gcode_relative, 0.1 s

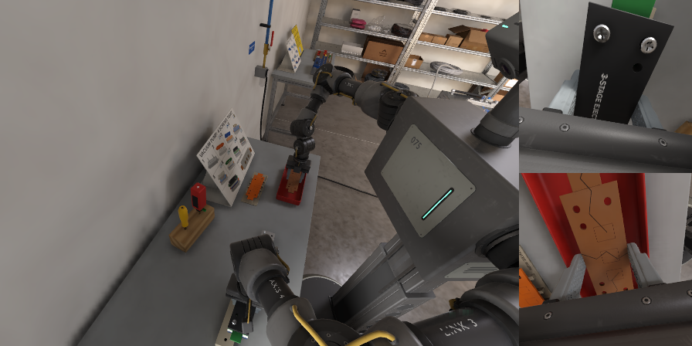R 250 -457 60, 0 0 -100, -94 33 0, 55. L 503 141 137, 0 0 -100, 95 -32 0, 56. Base. Camera 558 360 862, -11 -72 -68, -99 5 11

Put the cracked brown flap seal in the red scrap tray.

T1 G91 G1 X0.3 Y-1.2 Z-9.8 A0.0 B0.0 C0.0 S51.0
T2 G91 G1 X0.0 Y0.0 Z0.0 A0.0 B0.0 C0.0 S45.9
